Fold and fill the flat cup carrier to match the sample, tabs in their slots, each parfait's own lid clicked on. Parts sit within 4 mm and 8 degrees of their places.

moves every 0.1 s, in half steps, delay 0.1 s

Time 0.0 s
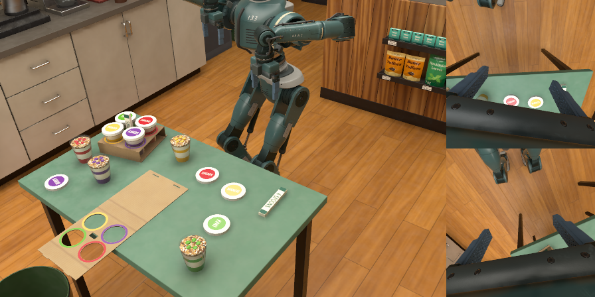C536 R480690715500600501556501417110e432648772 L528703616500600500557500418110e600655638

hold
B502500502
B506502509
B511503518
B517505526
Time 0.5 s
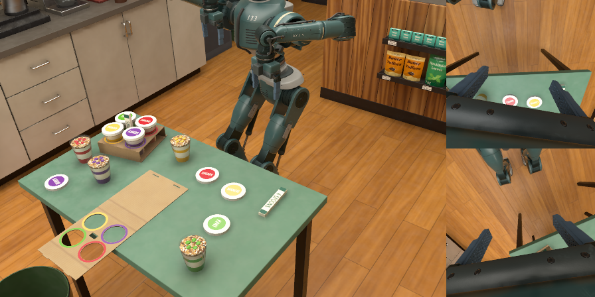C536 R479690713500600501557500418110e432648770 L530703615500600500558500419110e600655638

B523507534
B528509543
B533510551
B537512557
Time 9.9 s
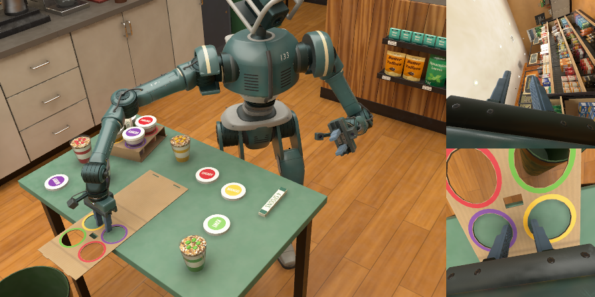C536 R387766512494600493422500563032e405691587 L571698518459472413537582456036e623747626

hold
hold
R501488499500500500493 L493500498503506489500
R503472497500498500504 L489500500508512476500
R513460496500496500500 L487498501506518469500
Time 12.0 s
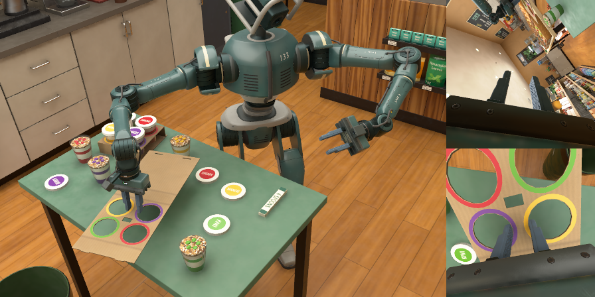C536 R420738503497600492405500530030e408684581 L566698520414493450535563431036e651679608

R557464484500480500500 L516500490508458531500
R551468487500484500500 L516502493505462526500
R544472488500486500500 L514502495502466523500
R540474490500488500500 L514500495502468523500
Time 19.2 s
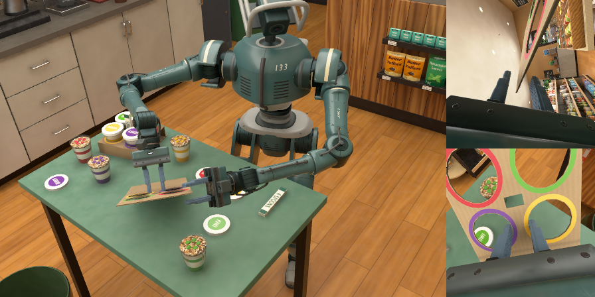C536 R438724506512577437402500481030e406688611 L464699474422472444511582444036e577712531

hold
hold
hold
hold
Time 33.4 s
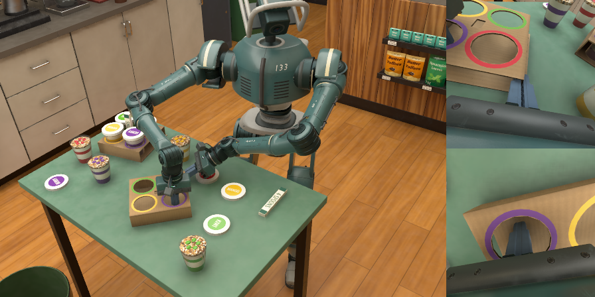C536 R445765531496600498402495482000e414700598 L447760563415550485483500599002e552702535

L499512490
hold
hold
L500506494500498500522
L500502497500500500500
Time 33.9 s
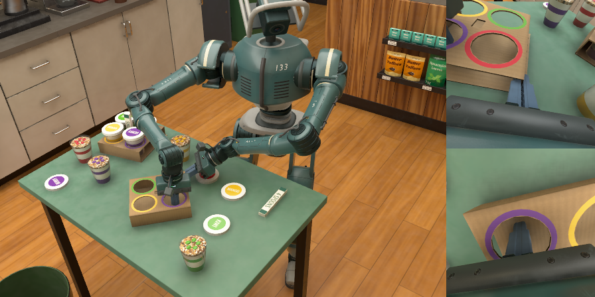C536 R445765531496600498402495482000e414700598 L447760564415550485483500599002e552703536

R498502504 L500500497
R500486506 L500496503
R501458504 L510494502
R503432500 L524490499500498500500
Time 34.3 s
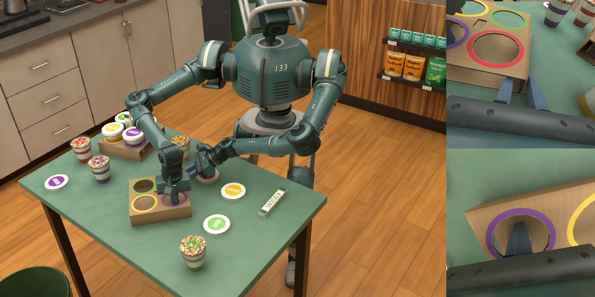C536 R445763532496600499402496482000e414700599 L448760563415550485483500599024e552703535

R504426499497500500500 L540480504
R504432499 L546470511500500500500
R503448500 L542472512500502500500
R503466500 L530480508
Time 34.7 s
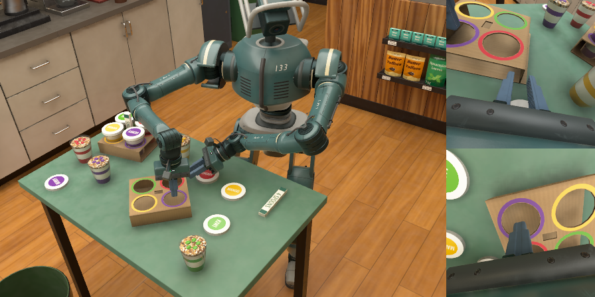C536 R446748531496600497402495482000e412694599 L456755565415550485482500598024e557700532

R501484501 L515490505
R500494500
hold
hold
L500502500
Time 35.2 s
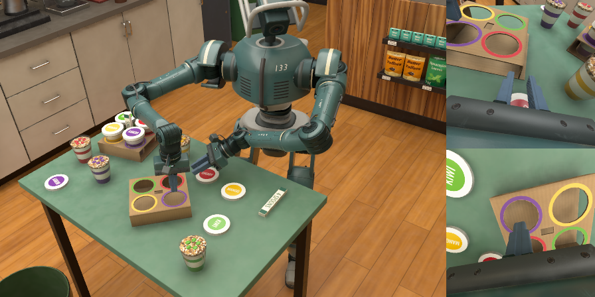C536 R446745531496600498402495482000e412692599 L459753565415550485483500598024e560698531

hold
L500502500
L500502500
L500502500
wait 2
R483500502496506501540 L503484497
R462502506493512501540 L509466492501496501500
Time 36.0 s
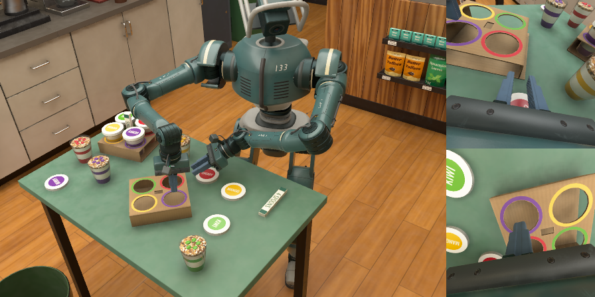C536 R446745531496600498402495482000e412692599 L459754565415550485483500599024e560698531

R433502511489520503540 L530460468504486502500
R415502515486526502540 L554466443510476502500
R402500516483530502540 L568468427513468502500
R396502519482532504540 L574470421511466503500
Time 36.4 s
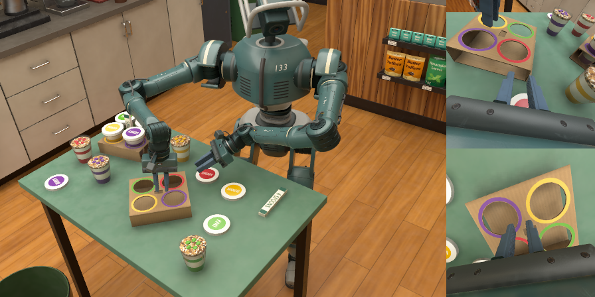C536 R433745533493599490400493496025e408692608 L465746559416550479473496596024e567694528

R393502519482534504540 L575468420513466505500
R395500517482534504540 L577470421513466505500
R395500517482532504540 L577470421511466506500
R393502519482532504540 L575470420513466507500
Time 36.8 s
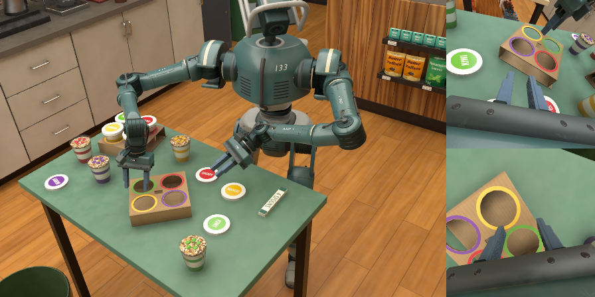C536 R411746537487597480403492522061e403692622 L482739543422550463451486586024e585691525

R393502522483534505534 L577470421513466507500
R395502520483534505500 L577470421511466509500
R393500519480532505500 L577470421510466510500e579484519
R393500519480532505500 L577468421510466510500e579478522
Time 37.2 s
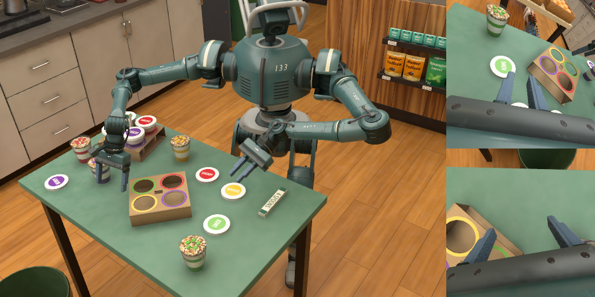C536 R388746541478593471411493546097e401691632 L498733526430549449432475569024e604688527

R398500520483532505500 L577468424511468512500
R409500518484528504500 L577470424510468513500
R430500514489522503500 L578470423508468514500
R453500509491514503500 L578468423508468514500
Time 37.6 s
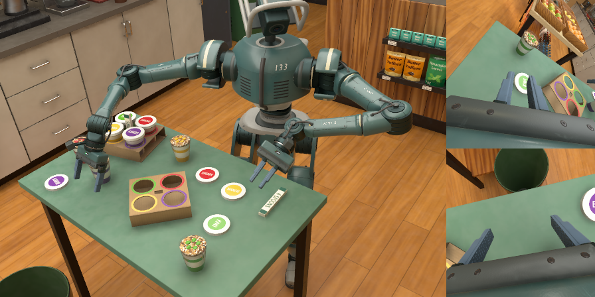C536 R366746545468588465424498565104e401691637 L515726510439548436421464549024e621684533

R477500505 L578468423508468514500
R493500501499502501500 L578468423508468517500
L578470423507468519500
R501500499 L578470423507468519500
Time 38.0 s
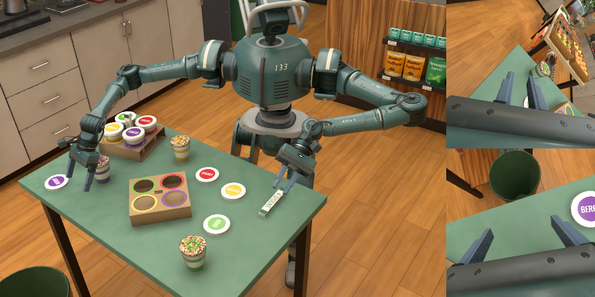C536 R360746547465586464429500570104e401691638 L532719493450545426417452527024e633683540

L577468424507470519500e530490529
L578468425507470519500e528486526
Re499494499 L574468430504470518500
L568472435504474516500
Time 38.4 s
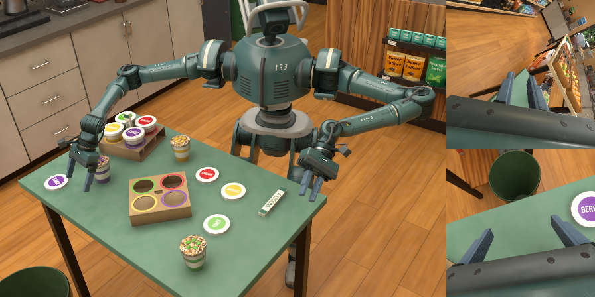C536 R360746547465586464429500570104e401691638 L549712477461543418421439505024e640681547

L552478450504480513500
L536486468503486509500
L516494485
L506498494
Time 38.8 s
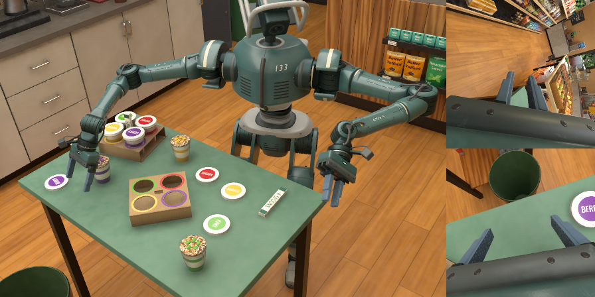C536 R360746547465586464429500570104e401690638 L560707466470542414428431492024e643681549

hold
hold
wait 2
B500498499
B499493497
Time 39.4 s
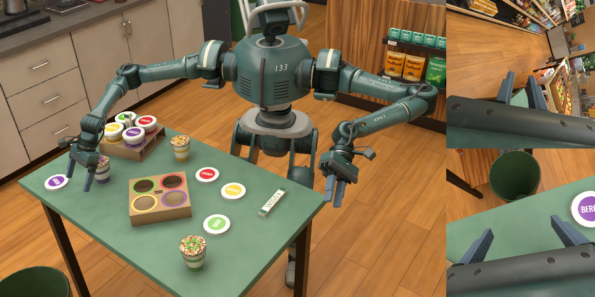C536 R360746547465586464429500570104e401690638 L561707466471542414428431491024e643681549

B499485493
B498477489
B498472486
B497469485
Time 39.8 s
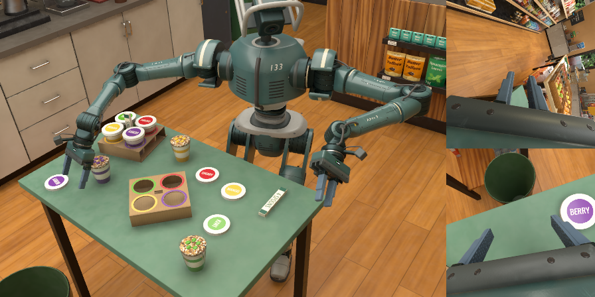C536 R353746552464586465430500571104e395690643 L553707468469542415428431493024e636681549

B497468485
B498468485
B498472486
B498477488
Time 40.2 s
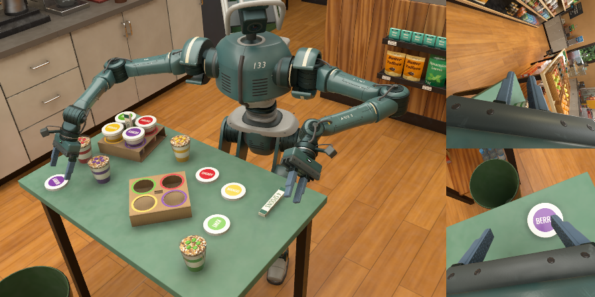C536 R337746566462586467433500575104e384690655 L533707473465542416427431496024e620681550

B499484492
B500492496
hold
hold
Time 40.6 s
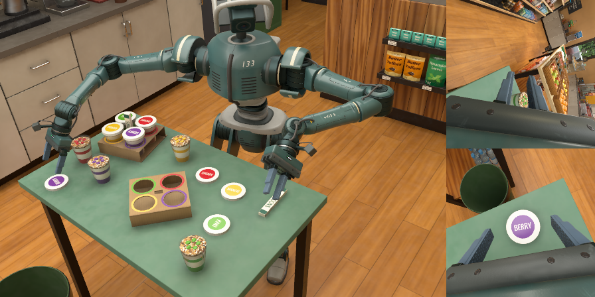C536 R328746574462586467435500576104e377690661 L521707476463542417427431498024e610681551

hold
hold
R500504500
R499512499
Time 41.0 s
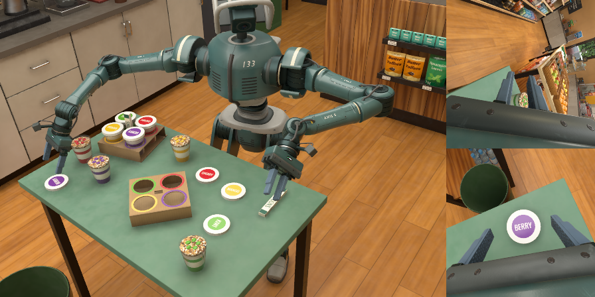C536 R329746574462586468435500576104e378690661 L522707476463542417427431498024e611681551

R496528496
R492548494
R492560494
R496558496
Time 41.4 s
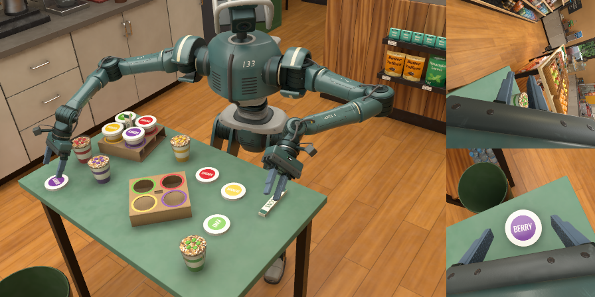C536 R328752573462586468435500576104e378692660 L522707476463542417427431498024e611681551

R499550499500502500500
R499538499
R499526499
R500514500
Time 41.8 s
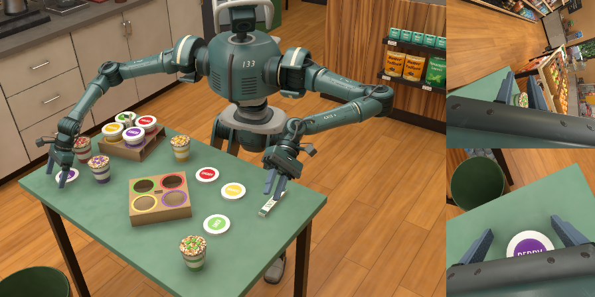C536 R327762573461587468436500577104e378696657 L522707476463542417427431498024e611681551

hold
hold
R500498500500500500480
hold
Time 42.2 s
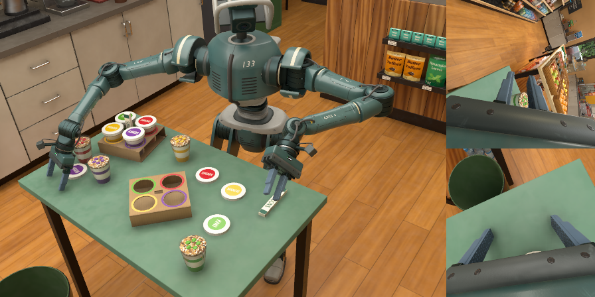C536 R327764573461587468436500577104e378696656 L522707476463542417427431498024e611681551

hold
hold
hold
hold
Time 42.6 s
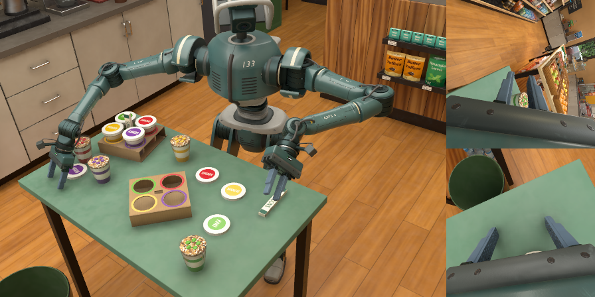C536 R327764573461587468436500577084e378696656 L522707476463542417427431498024e611681551

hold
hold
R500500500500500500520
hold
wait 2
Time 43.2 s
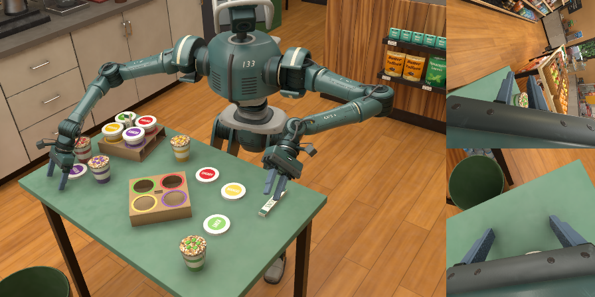C536 R327764573461587468436500577103e378696656 L522707476463542417427431498024e611681551

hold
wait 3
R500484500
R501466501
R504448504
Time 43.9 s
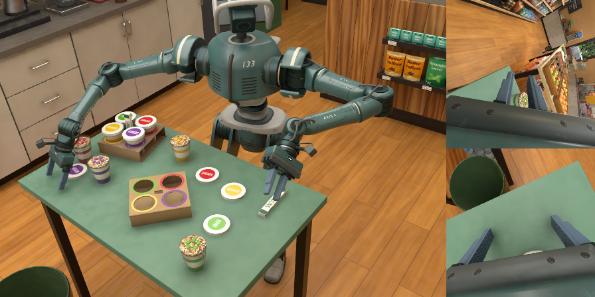C536 R327762573461587468436500577104e378696657 L522707476463542417427431498024e611681551

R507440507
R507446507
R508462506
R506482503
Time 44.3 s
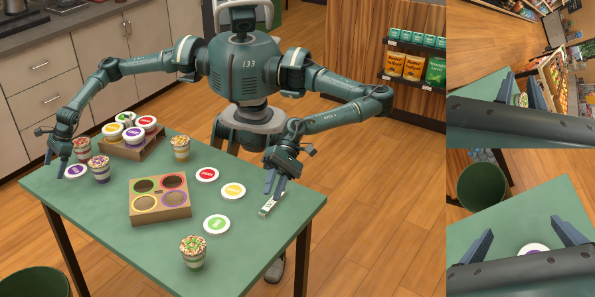C536 R329750574461586468436500577104e378692660 L522707476463542417427431498024e611681551

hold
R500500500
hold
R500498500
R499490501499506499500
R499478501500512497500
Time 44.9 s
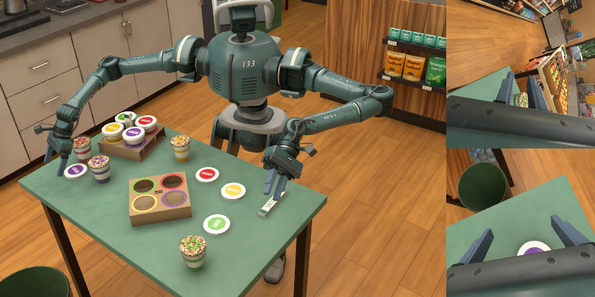C536 R329749574461587468436500577104e378691661 L522707476463542417427431498024e611681551

R500462503500520494500
R501450501499528493500
R501448504499534493500
R501450504499536493500
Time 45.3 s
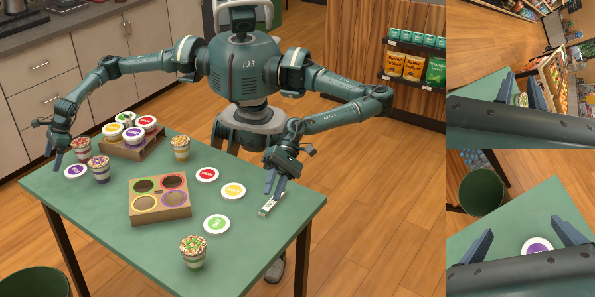C536 R329742575460588473448503585104e377690660 L522707476463542417427431498024e611681551

R504458507499536493500
R507468510497536491500
R510478510497536491500
R511486512499536493500
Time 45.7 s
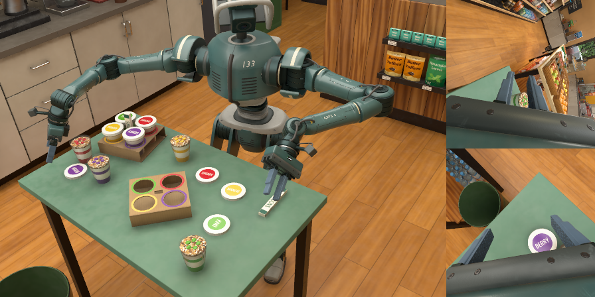C536 R330732576460590483472506596104e377688657 L522707476463542417427431498024e611681551

R512494513499536493500e499488490
R514500514499536493500e500492494
R517500515499536493500
R517502515499534490500
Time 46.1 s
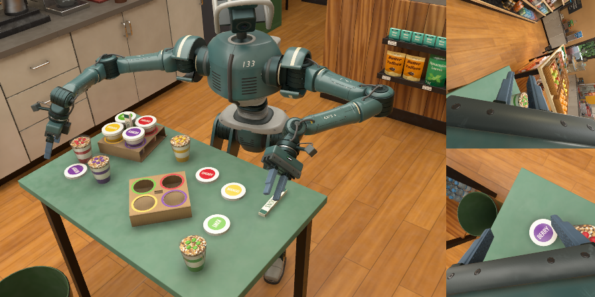C536 R333731579461592492500508600104e377687655 L522707476463542417427431498024e611681551

R517502515497534491500
R517502515499536493500
R517500515499536493500
R517500515497536491500
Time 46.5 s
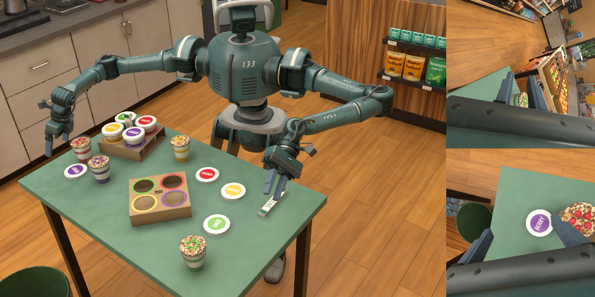C536 R336731582466594501526509596104e377687653 L522707476463542417427431498024e611681551

R517502515499536490500
R518504513500536492500
R517508512499534493500
R515512510499534493500
